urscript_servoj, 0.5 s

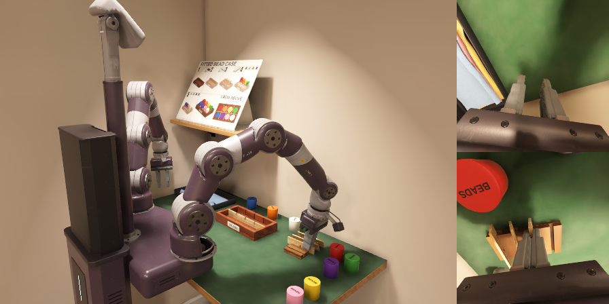R joints 21 24 32 82 14 48 -126, 450 -293 32, -2 21 -98, -100 -8 1, 3. L joints 44 17 -5 131 4 36 13, 287 393 102, 3 -3 -100, -86 51 -4, 27. Torso joints 561. Base. Camera -412 -913 613, 62 75 -24, 77 -64 0
servoj([0.3643, 0.4149, 0.5645, 1.4308, 0.2503, 0.8441, -2.1954]) # right
rq_move(247) # right
servoj([0.7617, 0.3014, -0.0811, 2.2882, 0.0670, 0.6311, 0.2216]) # left
rq_move(181) # left
set_torso([0.561])
set_base([0.000, 0.000, 0.0000])

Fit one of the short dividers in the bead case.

servoj([0.3640, 0.3735, 0.5376, 1.4409, 0.2389, 0.9000, -2.1776]) # right
rq_move(255) # right
servoj([0.7625, 0.3007, -0.0811, 2.2889, 0.0674, 0.6310, 0.2205]) # left
